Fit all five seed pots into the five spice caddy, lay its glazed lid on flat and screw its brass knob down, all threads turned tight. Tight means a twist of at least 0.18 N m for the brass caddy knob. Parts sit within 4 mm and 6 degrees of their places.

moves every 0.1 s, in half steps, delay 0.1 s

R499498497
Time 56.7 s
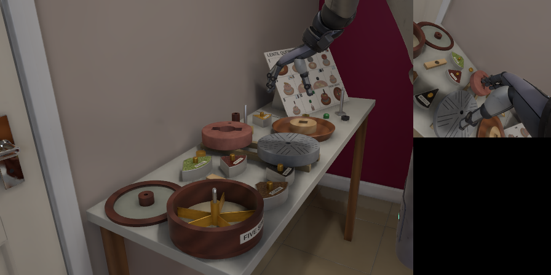C521 R545549453500600500415500553081t513490603i518589604m503590605r489590602e554473377

hold
Ri501500500r500491501
Rm501500500r500464495
Ri502500500m502500500r502446473
Rr502456456
Rr502480460
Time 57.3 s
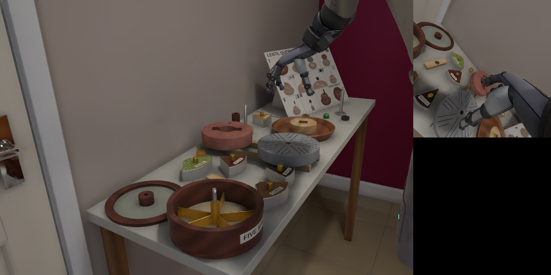C521 R545549453500600500415500553081t513490603i519589604m504590605r489554596e554473377

hold
hold
Rr500500498
R501494498r500500499
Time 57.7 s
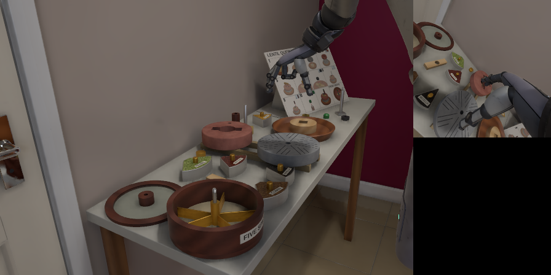C521 R545549453500600500415500553081t513489603i520589604m505590605r491534557e554473377

R501482498e500484500
R499464497e500466500
R499446497e501450498
R499434497e499446496
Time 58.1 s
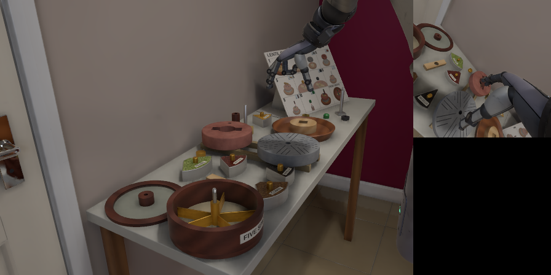C521 R545545453500600500415500553081t513489603i520589604m505590605r491534556e554471377

R501436498e499446497
R501440498e501446498
R500448500e499448502
R498448499e500448500
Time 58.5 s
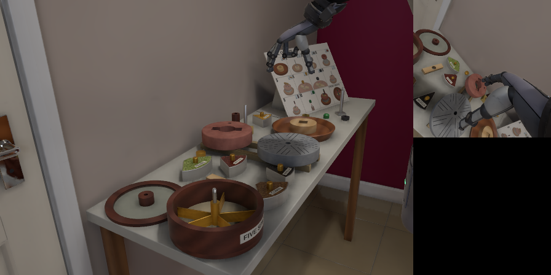C521 R545535453500600500415500553081t513489603i520589604m505590605r491534556e554461377

R499450497e500448500
R499450497e500448500
R499456497e501448504
R499470497e500460506
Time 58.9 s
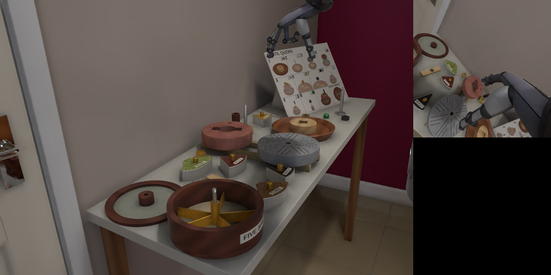C521 R545526453500600500415500553081t513489603i520589604m505590605r491534556e554453377

hold
hold
hold
hold
R497502495500506500500t500505501i500492501m500494500
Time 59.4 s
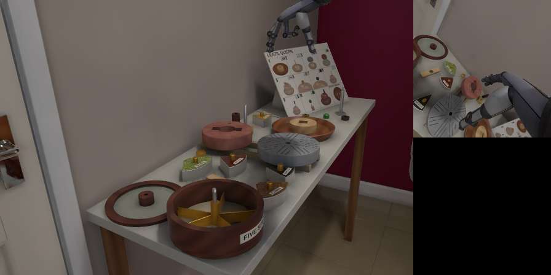C521 R545524453500600500415500553081t513489603i520589604m505590605r491534556e554448378

R492510493500516500500t500512501i500485501m500488500
R476532490500540500500m500488500
R458558488500564500500t500512500i500489500m500488500e440528459
R434600489500586500500t500512500i500489500m500488500e442532470
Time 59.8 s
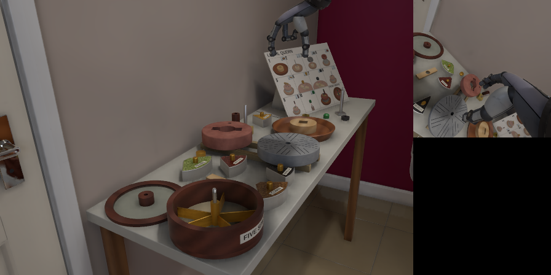C521 R542527452500600500423500564063t513500604i520575605m505578605r491534556e552448376

R413636495502598501500t500513500i500488500m500488500e454532506
R391668506501604498500t500513500i500488500m500488500e448550548
R375686516500604500500t500511500i500489500m500488500e440578592
R374688519500592500500t500510500i500494500m500495500e433608606
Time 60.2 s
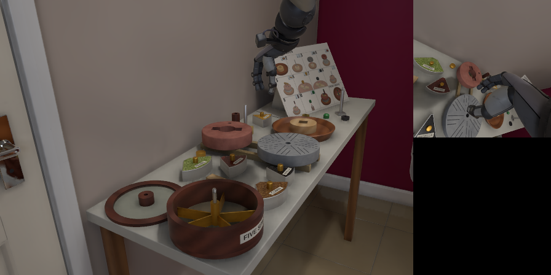C521 R527550453501600500469501595034t513515605i520561606m505563605r491534556e542455375

R388674520501576503500t500503500i500496500m500495500e434626598
R427644512499550502500t500503500m500496500e439622564
R461610504499528502500i500498499m500498499r500500499e451598532
R485568501t500507499i500496499m500496499r500500498
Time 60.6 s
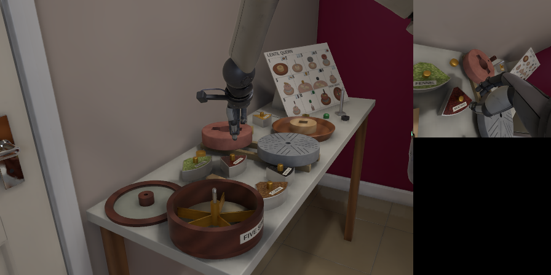C521 R510581456501600499511501599021t513522605i520555605m505556605r491534556e530477393

R494536500t500501500i500499500m500499500r501500500
R498514499502500501500t500504499i500498500m500497500r500500499
Rt500499500i500502500m500501500r500500501
Ri500502500m500501500
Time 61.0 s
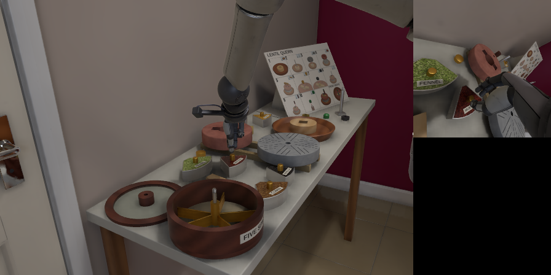C521 R509586456500600499513501599016t513525604i520553605m505554605r492534555e528481393

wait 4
R501496498
hold
R501496496
hold
hold
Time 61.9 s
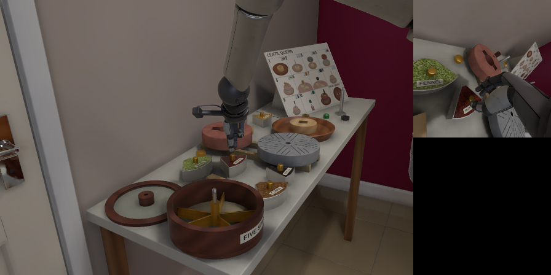C521 R509586456500600500512500599018t513524604i520555605m505555605r492534556e528482393

hold
R501504498
R501512498
R501522498
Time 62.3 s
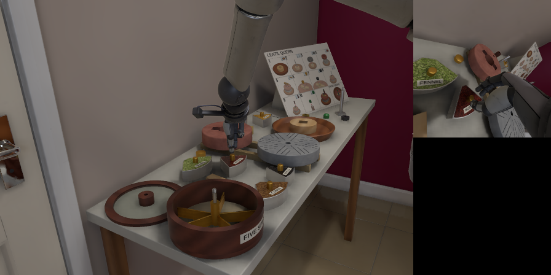C521 R509586456500600500512500599018t513524604i520555605m505555605r492534556e528482393

R501530498
R501528498
R501520498t500503500i500497500m500496500
Rt500504500i500496500
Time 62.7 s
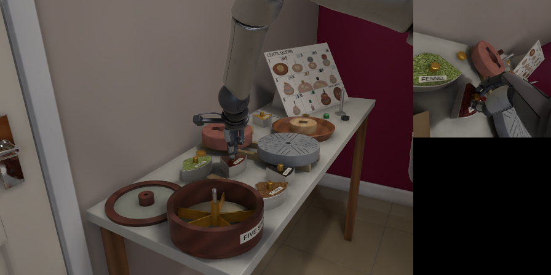C521 R510591456500600500512500599018t513524604i520555605m505555605r492534556e526486392

Ri500496500m500496500
Rt500504500i500496500m500495500
Ri500496500
Rt500503500i500495500m500495500
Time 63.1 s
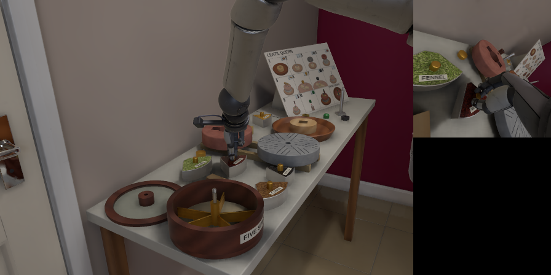C521 R510592456500600500512500599009t513528604i520550605m505549605r492534556e525487392

Rt500501500i500499500m500499500
Rt501506498i499498499m500498498r500500498
Rt501508497m500498498
Rt501509498i499496499m500496499r500500497e493506489
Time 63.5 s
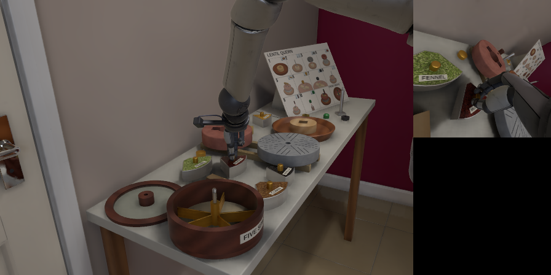C521 R510592456500600500512500599008t513529604i520549605m505549605r492534555e525487392

Rm500496499e486512479
Rr500500498e482516471
Rt500507498m500496498r500500498e484514472
Re485516474
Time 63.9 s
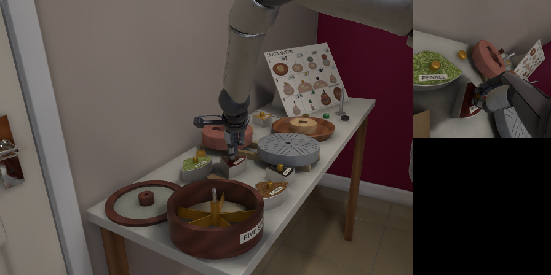C521 R510592456500600500512500599007t513529605i520549606m505549606r492534552e523489390

Rr500500498
Re489514482
Re489514482
Rr500501499
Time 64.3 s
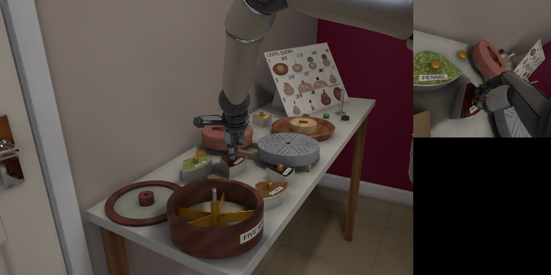C521 R510592456500600500512500599007t513529605i520549606m506549605r492534550e521491386

Re491514482
hold
Re491514482
Rr500501499
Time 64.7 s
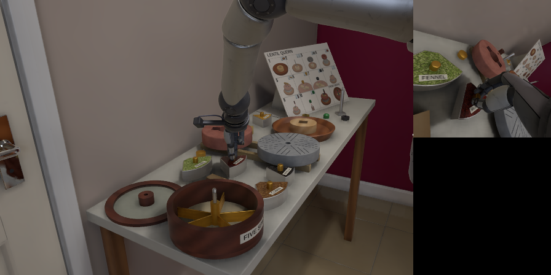C521 R510592456500600500512500599007t513529605i520549606m506549605r492535549e520493383

R500498500
R502498501
R504496501
R506494502
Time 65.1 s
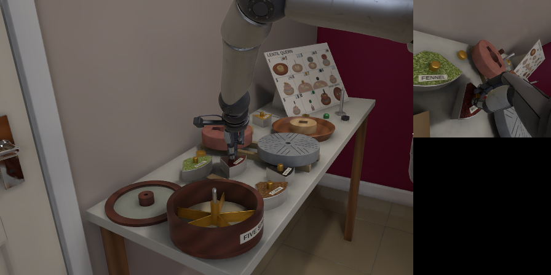C521 R510591456500600500512500599007t513529605i520549606m506549605r492536548e519494382

R504478501
R502458501
R496428494500494500500
R487404487500488500500
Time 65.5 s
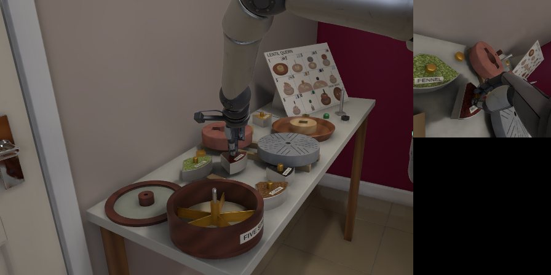C521 R510588457500600500512500599007t513529605i520549606m506549605r492536548e520492382

R465412472500468500500
R442438451500446500500
R431466427500424500500
R433484408500412500500
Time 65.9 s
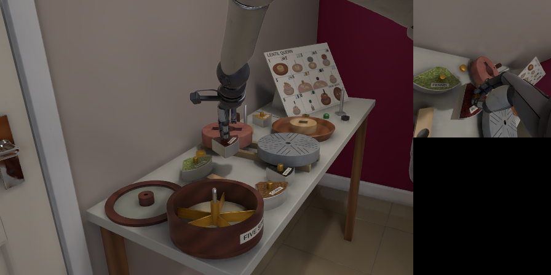C521 R504575452500600500491500600007t513529605i520549606m506549605r492536548e523479380

R453492388500406500500e547436522
R476496370500402500500e554438526
R506496348500402500500
R532496332499402502500
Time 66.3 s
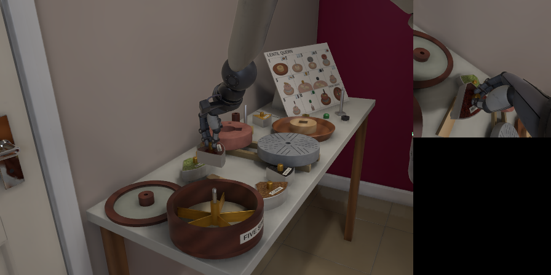C521 R496574433501600500441500580007t513529605i520549606m506549605r492536548e530469381

R551496332499410502500
R560498343497420501500
R549498383497444501500
R532500428498466499500
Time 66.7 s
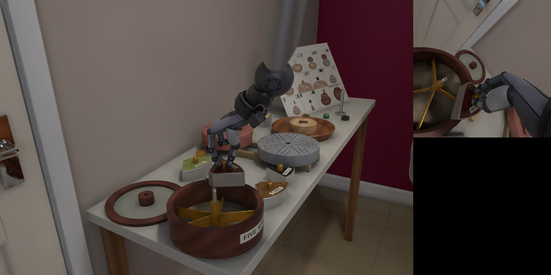C521 R503574407500600501409500541007t513529605i520549606m506549605r492536548e538460381

R515500467
R506500487498494499500t501508498
hold
hold
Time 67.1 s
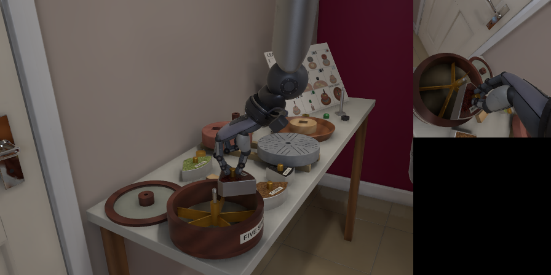C521 R506574400500600500405500532007t513529605i520549606m506549605r492536548e539459380

hold
hold
hold
R501500498
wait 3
R500500500500504500500
R500502500500506500500
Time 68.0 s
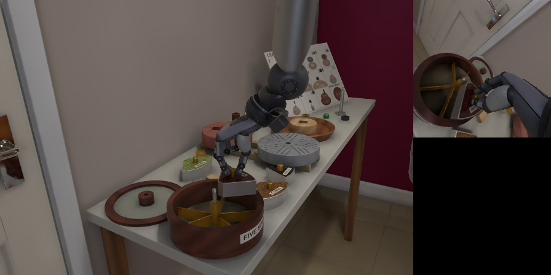C521 R506574400500600500405500532007t513529605i520549606m506549605r492536548e539459381

R499510502500508500500
R499520502501508498500
R500536500
R500548500500504500500
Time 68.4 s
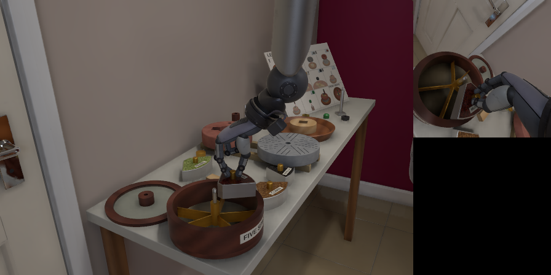C521 R506577401500600500407501536007t513529605i520549606m506549605r492536548e536462380

R501552498
R500548500
R501540498
R501530498
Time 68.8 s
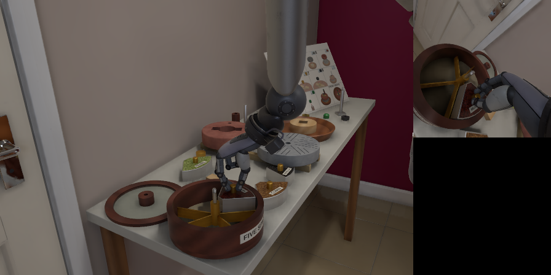C521 R506584401500600499407501537007t513529605i520549606m506549605r492536548e531468382

R501518498
R501510498t501506498i500497499m500497499
Rt500502500i500499500m500499500
Rt500499500i500501500m500501500
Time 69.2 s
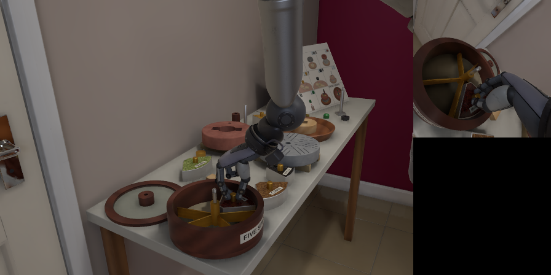C521 R506588401500600500407500537007t513529605i520549606m506549605r492536548e529472383

Rt500498500i499502500m500502500
Rt500497500i500504500m500504500
Rt500496500i500505500m500505500
Rt500496500i500505500r500499503
